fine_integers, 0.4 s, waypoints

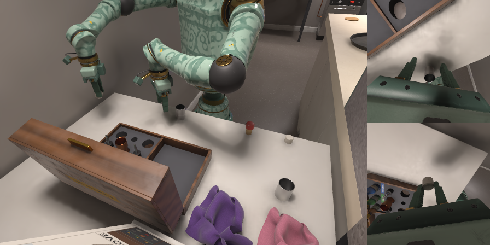R 568 17 157, 1 -1 -100, -36 -93 1, 27. L 360 170 113, 1 0 -100, -8 -100 0, 60. Base. Camera 577 824 584, -32 -70 -64, -89 46 -5
56778,1684,15683,30806,-5721,205,2675,36030,16965,11277,31372,-1267,190,5955,0,0,0

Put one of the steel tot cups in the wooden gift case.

56793,1683,15696,30804,-5721,214,2222,27602,15584,9347,31362,-1270,52,5955,-4,-1,-4
